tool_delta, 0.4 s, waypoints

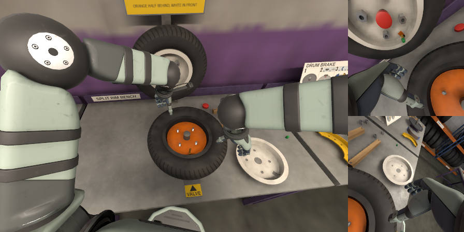R 202 430 229, -22 96 15, 95 25 -21, 72, tips 13 -3 105, 18 82 106, 3 81 106, -11 82 102. L -32 429 409, 13 97 -20, 43 -24 -87, 74, tips 12 5 105, 17 -81 105, 4 -81 105, -11 -82 102. Base. Camera 639, 0 76 65, 100 0 0

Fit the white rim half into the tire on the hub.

R515531487496489441469t501529500i499485501m500492499r500499500 L488533503508496522496t500497500i500500500m500500500r500501500 B500500500
